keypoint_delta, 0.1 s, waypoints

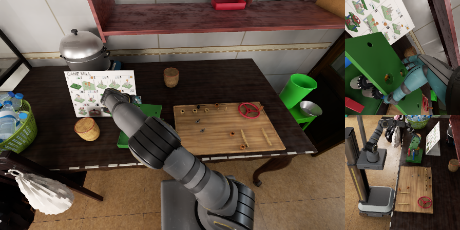R -180 576 485, 21 98 -1, 10 -1 100, 81, tips 15 -15 100, 25 83 105, 1 82 108. Base. Camera 1543, 0 79 61, 100 0 0

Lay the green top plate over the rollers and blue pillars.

R493509500506499513494500492t497514502i500482502m500481498 B501500500
